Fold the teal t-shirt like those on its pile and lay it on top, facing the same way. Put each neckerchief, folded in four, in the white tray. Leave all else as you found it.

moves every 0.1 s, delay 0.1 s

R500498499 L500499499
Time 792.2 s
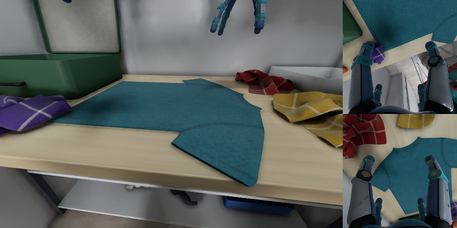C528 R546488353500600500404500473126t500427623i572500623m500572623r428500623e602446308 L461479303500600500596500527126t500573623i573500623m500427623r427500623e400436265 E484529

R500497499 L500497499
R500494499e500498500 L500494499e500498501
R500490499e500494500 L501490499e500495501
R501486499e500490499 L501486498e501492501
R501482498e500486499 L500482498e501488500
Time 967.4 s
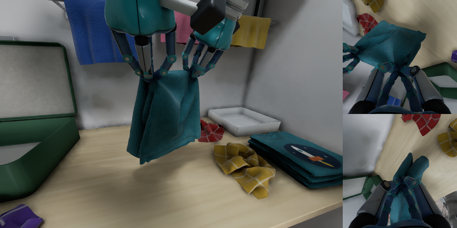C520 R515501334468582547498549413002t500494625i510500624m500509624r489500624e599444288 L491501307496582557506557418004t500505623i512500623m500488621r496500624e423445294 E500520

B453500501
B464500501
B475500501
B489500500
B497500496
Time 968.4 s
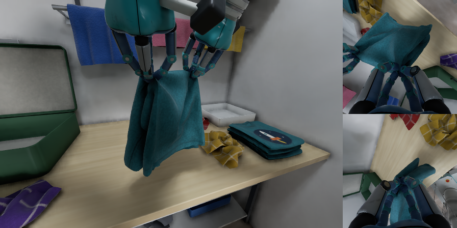C520 R515501334468582547498550413002t500494625i510500624m500509624r489500624e598444286 L491501307496582557506557418004t500505623i512500623m500488621r496500624e422445290 E500520

B501495443
B500494437
L500498499500501500500 B500491434
R500498499 L500498499 B500489430
L501499500 B501486425
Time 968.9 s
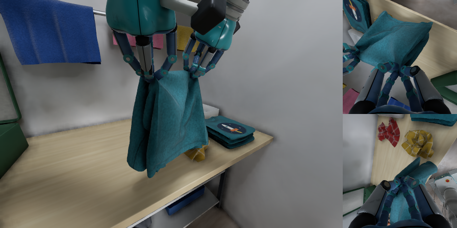C520 R515501334468582547498550413002t500494625i510500624m500509624r489500625e598444287 L491501307496582557506557418004t500505623i512500623m500488621r496500624e422445289 E500520

R501499500500501500500 B502484421
B503482422
B503478428
B502476433
B502473435
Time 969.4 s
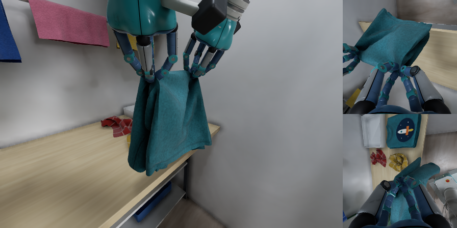C520 R515501334468582547498549413001t500494624i510500624m500509624r489500625e598444287 L492501307496582557506557418004t500505623i512500622m500488621r496500624e422445289 E500520

B502470435
B502468443
B502465454
Li464500469 B501463462
B500461471
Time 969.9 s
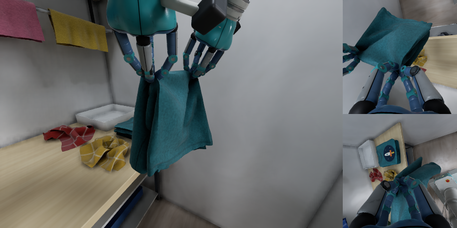C520 R515501334468582547498549413001t500495624i509500624m500509624r489500625e598444286 L492501307496582557506557418004t500505623i512500622m500488621r496500624e422445289 E500520

B499459476
B498458479
B498456485
B498456490
B501455499
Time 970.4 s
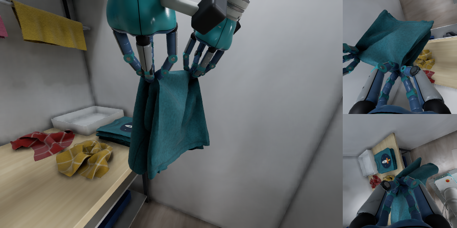C520 R515501334468582547498549413001t500495624i509500624m500509624r489500625e599444285 L492501307496582557506557418004t500505623i512500622m500488621r496500624e423445291 E500520

R499499499 B510454503
B523454514
R499501504500499500500 L499501504 B534455519
B543456521
L499499500500499500500 B551457522
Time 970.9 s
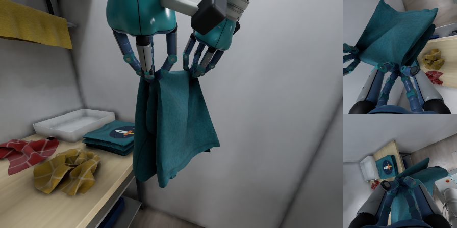C520 R515501334468582548499550413001t500495624i509500624m500509624r489500625e599444282 L491502307496582557506557418004t500505623i512500622m500488621r496500624e424445289 E500520

R500498499 B556458523
B559459523
B558461523
B554462523
B548462524
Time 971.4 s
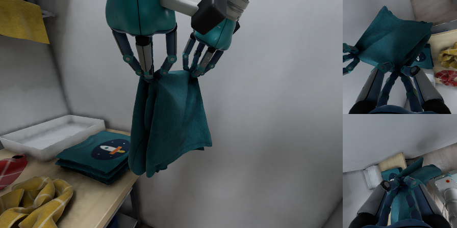C520 R515501334468582547499550413001t500495624i509500624m500509624r489500625e599444281 L491502307496582557507557418004t500505623i512500622m500488621r496500624e424445287 E500520

B540463524
B529463524
B516464524
B506464527
B501464540
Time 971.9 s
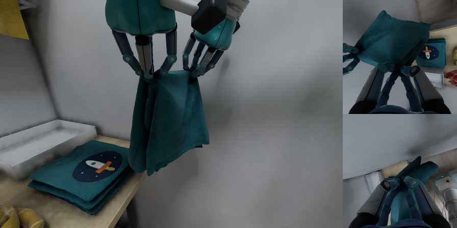C520 R515501334468582547499550413001t500495624i509500624m500509624r489500625e600444283 L491502307495582557507557418004t500505623i512500622m500488621r496500624e424445290 E500520

R498498498 B499465549
B499466553
L499499501 B499468554
B499470552
B498472536
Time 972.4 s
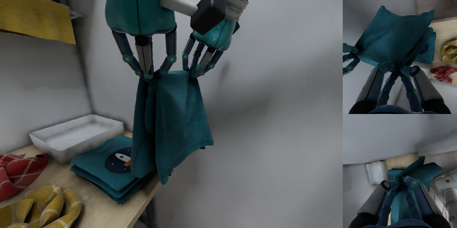C520 R514501334467582548498550413001t500495624i509500624m500509624r489500625e600444282 L491501307495582557507557418004t500505623i512500622m500488621r496500624e425445293 E500520

B497474516
L502499499
B498476499
R501498498 B498476500
B498476504
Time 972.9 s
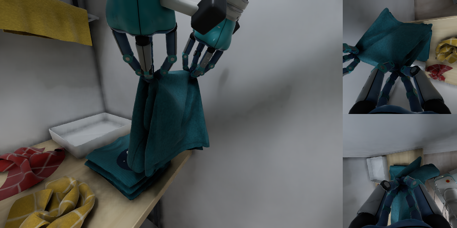C520 R515501334468582548498550413001t500495624i509500624m500509624r489500625e599444285 L491501307496582557507557418004t500505623i512500622m500488621r496500624e424445291 E500520

B499476507
R500498498 B499476510
B499476514
B499477514
B498477515
